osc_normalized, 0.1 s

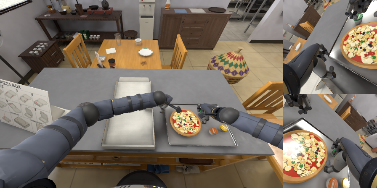R 481 -338 58, 1 1 -100, 100 3 1, 29, tips 16 17 107, 16 77 107, 6 44 74, -10 40 66, -21 39 59. L 533 -136 58, 0 0 -100, -82 57 0, 29, tips 16 -17 107, 16 -78 108, 6 -44 74, -10 -40 66, -21 -39 60. Base. Camera 127 2 680, 64 2 -77, 4 -100 0

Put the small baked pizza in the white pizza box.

[-0.045, -0.046, -0.015, 0.001, 0.005, -0.039, 0.40, 0.000, 0.000, 0.000, 0.000, 0.000, 0.000, 0.000, 0.000, 0.000, 0.000, 0.000, 0.000, 0.000, 0.000, 0.000, -0.021, -0.076, -0.018, -0.005, 0.005, -0.005, 0.40, 0.000, 0.000, 0.000, 0.000, 0.000, 0.000, 0.000, 0.000, 0.000, 0.000, 0.000, 0.000, 0.000, 0.000, 0.000, 0.000, 0.000, 0.000]
